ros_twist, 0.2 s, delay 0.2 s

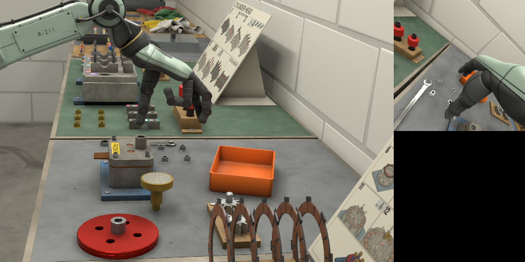R 522 349 96, 7 3 -100, 89 44 7, 113, tips 19 -10 148, 31 122 150, 8 122 150, -14 49 79. Camera 911 -761 452, -27 91 -31, 95 30 5

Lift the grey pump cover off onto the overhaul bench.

twist: {linear: {x: -0.036, y: -0.234, z: 0.040}, angular: {x: -0.07, y: 0.07, z: -0.01}}
gripper: {position: 0.105}
thumb: {thumb_x: 0.000, thumb_y: 0.000, thumb_z: 0.000}
index: {index_x: 0.000, index_y: 0.011, index_z: 0.001}
middle: {middle_x: 0.005, middle_y: 0.011, middle_z: 0.000}
ring: {ring_x: 0.000, ring_y: 0.000, ring_z: 0.000}
